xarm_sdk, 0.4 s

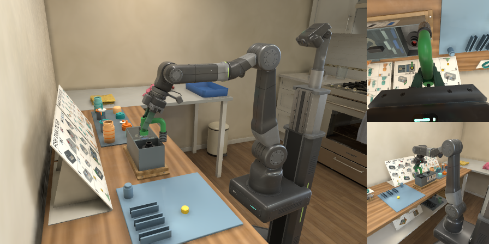R 595 -151 222, 44 -4 -90, 9 100 0, 23. Base. Camera 908 745 573, -45 -83 -34, -88 47 3
arm.set_servo_cartesian([595.0, -150.8, 221.8, 179.9, 26.4, 174.7])
arm.set_gripper_position(175)
base.move(0.0, 0.0, 0.0)

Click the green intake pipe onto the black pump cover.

arm.set_servo_cartesian([562.7, -187.1, 187.9, 180.2, 25.9, 175.3])
arm.set_gripper_position(0)
base.move(-0.1, 0.0, 0.0)
